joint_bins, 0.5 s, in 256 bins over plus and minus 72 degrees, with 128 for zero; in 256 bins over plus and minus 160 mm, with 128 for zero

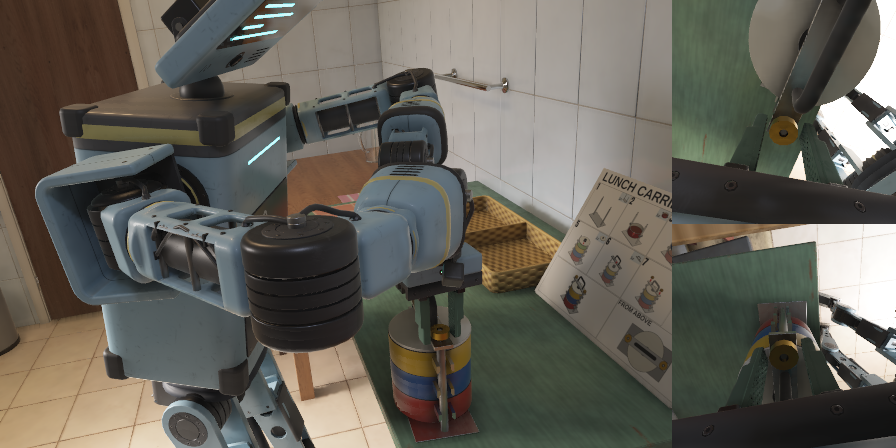R joints 102 41 -97 117 92 -85 -41, 376 -158 1043, -2 0 -100, -89 -45 2, 36. L joints 107 12 -100 110 95 -80 32, 332 -10 1047, 2 1 -100, -90 -44 -2, 36. Torso joints 518. Base. Camera 397 -837 1482, -21 91 -36, 98 18 -11

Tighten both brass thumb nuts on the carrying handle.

128 128 128 127 128 127 63 52 130 127 126 128 129 130 194 53 128 128 128 128
